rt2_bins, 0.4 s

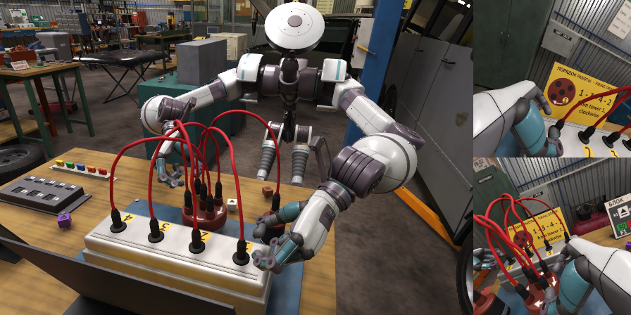R 902 -149 136, 29 73 -62, 93 -37 0, 22, tips 25 26 135, 26 83 136, 9 54 85. L 1079 70 147, 16 -80 -58, -98 -21 2, 19, tips 26 -30 133, 26 -84 135, 9 -55 85. Base. Camera 1450 140 536, -85 -25 -47, -29 96 2

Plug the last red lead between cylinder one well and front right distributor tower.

0 110 84 168 128 128 130 215 128 132 127 128 128 128 128 128 132 119 177 165 128 128 128 218 128 127 128 128 128 128 128 129 132 128 128 128
